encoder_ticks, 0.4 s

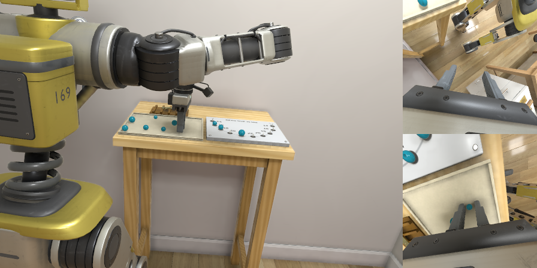R joints 105 54 -118 121 -90 72 -28, 371 -215 14, 0 -1 -100, -100 -4 0, 23. L joints 94 40 -92 92 -61 102 -69, 386 161 105, -46 -11 -88, -75 58 32, 60. Torso joints 371. Base. Camera -505 -369 358, 92 9 -38, 13 -99 9
3248,2663,704,3422,1022,2872,1732,23,3115,2506,1004,3100,1355,3205,1258,60,371,0,0,2048

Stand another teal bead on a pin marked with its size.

3251,2664,707,3423,1025,2876,1731,10,3115,2506,1004,3100,1355,3205,1258,60,371,0,0,2048
